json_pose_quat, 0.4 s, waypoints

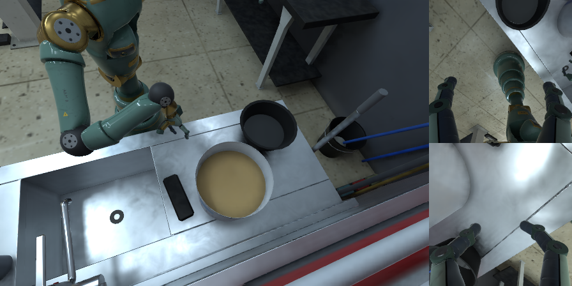R 379 -174 944, 29 -2 -96, -95 8 -29, 39, tips 0 -25 97, 0 25 97. L 467 155 1270, 0 0 -100, 0 -100 0, 83, tips 0 50 96, 0 -49 97. Camera 578 -457 1558, -12 45 -89, 90 43 9
{"right": {"position": [0.379, -0.174, 0.944], "rotation": [0.100, -0.671, 0.727, -0.108], "gripper": 0.039, "thumb": [0.000, -0.025, 0.097], "index": [0.000, 0.025, 0.097]}, "left": {"position": [0.467, 0.155, 1.270], "rotation": [0.001, -1.000, 0.000, 0.001], "gripper": 0.083, "thumb": [0.000, 0.050, 0.096], "index": [0.000, -0.049, 0.097]}}

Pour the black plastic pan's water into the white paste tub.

{"right": {"position": [0.439, -0.090, 0.927], "rotation": [0.127, -0.736, 0.655, -0.114], "gripper": 0.040, "thumb": [0.000, -0.026, 0.097]}, "left": {"rotation": [0.000, -1.000, 0.000, 0.001]}}
